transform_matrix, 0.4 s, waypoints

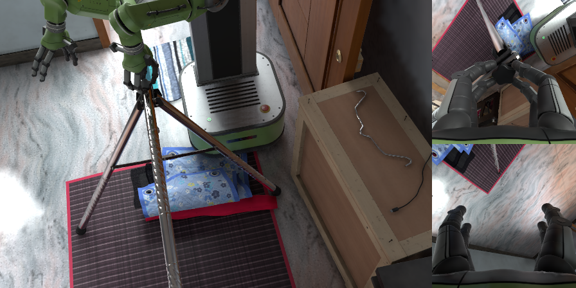R 217 -630 810, 22 -32 -92, 67 -64 38, 126, tips 18 -74 147, 18 74 147, -18 74 147, -18 -74 147. L 418 -335 878, 3 0 -100, -77 64 -3, 25, tips 19 20 147, 18 -21 146, -18 -23 147, -18 23 147. Camera 1465 -229 2064, -55 5 -84, 19 98 -6
right matrix: 0.713 0.667 0.218 0.217 0.698 -0.642 -0.319 -0.630 -0.073 0.379 -0.922 0.810; gripper: 0.126; thumb: 0.018 -0.074 0.147; index: 0.018 0.074 0.147; middle: -0.018 0.074 0.147; ring: -0.018 -0.074 0.147
left matrix: -0.643 -0.766 0.034 0.418 -0.766 0.643 0.000 -0.335 -0.021 -0.026 -0.999 0.878; gripper: 0.025; thumb: 0.019 0.020 0.147; index: 0.018 -0.021 0.146; middle: -0.018 -0.023 0.147; ring: -0.018 0.023 0.147

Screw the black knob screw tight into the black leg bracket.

right matrix: 0.713 0.667 0.218 0.216 0.698 -0.642 -0.319 -0.630 -0.073 0.379 -0.922 0.810
left matrix: -0.998 0.045 0.033 0.417 0.045 0.999 -0.002 -0.335 -0.033 -0.001 -0.999 0.877; gripper: 0.005; thumb: 0.019 0.015 0.144; index: 0.018 -0.011 0.142; middle: -0.018 -0.012 0.143; ring: -0.018 0.010 0.142
